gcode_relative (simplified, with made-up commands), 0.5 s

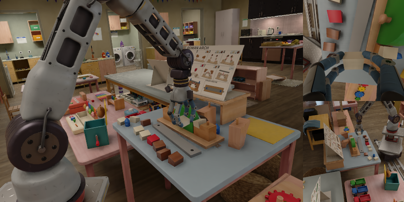R 629 -401 129, -1 0 -100, 66 -75 0, 42, tips 18 -29 146, 18 29 146, -18 29 146, -18 -29 146. Base. Camera -126 -319 472, 95 5 -31, 2 -100 -9

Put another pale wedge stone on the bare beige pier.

G91 G1 X110.9 Y8.2 Z35.0 A0.0 B0.1 C-3.0 S27.2
